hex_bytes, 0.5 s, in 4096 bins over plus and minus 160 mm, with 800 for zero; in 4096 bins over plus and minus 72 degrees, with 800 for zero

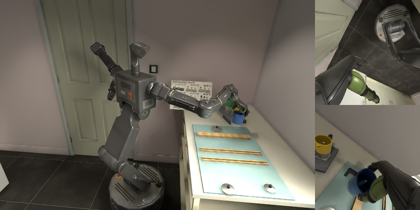R 603 616 1184, 0 100 0, 99 0 -11, 70, tips 15 4 125, 24 90 126, 6 89 125, -10 42 56, -22 41 51. L -418 623 1545, -36 30 -89, 3 -94 -33, 96, tips 15 12 123, 21 -106 124, 4 -106 125, -13 -107 122, -28 -104 102. Base. Camera 785, 1 42 91, 100 -2 0

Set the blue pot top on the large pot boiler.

74B7D26CB7F88035C36EA7FC7FB7FE80180E8017FF80D8017F58147FA800800800800800800800800800000800800800800800800800800800800800800800800800800800800
